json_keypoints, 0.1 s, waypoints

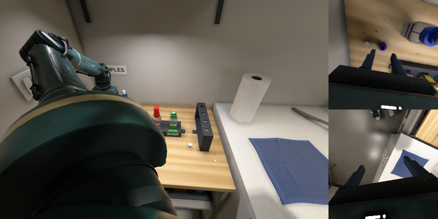R 402 -111 1239, 0 0 -100, 0 100 0, 110. L 130 762 952, 0 0 -100, 81 -58 0, 44. Base. Head 60 38. Camera 73 75 1418, 40 68 -61, 87 -50 0
{"right": {"points": [401.5, -111.3, 1359.3, 401.4, -176.1, 1239.2, 401.7, -46.1, 1239.4]}, "left": {"points": [129.8, 762.5, 1072.0, 156.1, 743.9, 952.0, 104.0, 781.0, 951.9]}, "base": [0.0, 0.0, 0.000], "head": [1.046, 0.658]}

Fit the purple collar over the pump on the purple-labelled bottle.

{"right": {"points": [401.7, -111.5, 1358.5, 401.7, -176.4, 1238.4, 401.9, -46.4, 1238.6]}, "left": {"points": [129.3, 763.1, 1065.4, 155.6, 746.9, 945.2, 102.6, 781.5, 945.6]}, "base": [-0.1, 0.0, 0.000]}
